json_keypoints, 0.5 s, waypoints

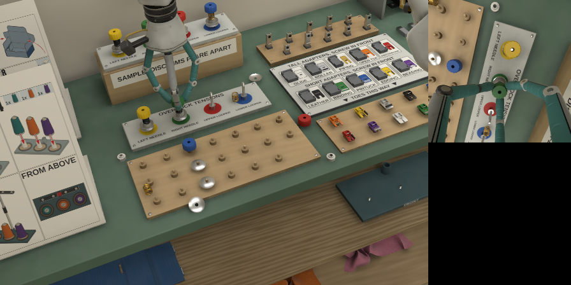R 319 -721 54, 0 0 -100, -10 -99 0, 22, tips 0 -17 199, 15 9 199, -14 9 199. Base. Camera 368 112 732, -10 -71 -70, -97 22 -9
{"arm": {"points": [319.5, -721.3, 174.4, 321.3, -700.3, 54.5, 317.0, -741.6, 54.4], "thumb": [0.0, -17.4, 199.0], "index": [15.3, 8.8, 199.0], "middle": [-13.9, 8.8, 199.2]}, "base": [0.0, 0.0, 0.000]}

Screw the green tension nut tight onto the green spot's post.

{"arm": {"points": [319.4, -721.2, 174.4, 332.4, -719.3, 54.4, 306.8, -722.7, 54.4], "thumb": [0.0, 4.1, 190.8], "index": [-9.5, -5.7, 187.8], "middle": [10.8, -7.3, 187.1]}, "base": [0.0, 0.1, 0.000]}
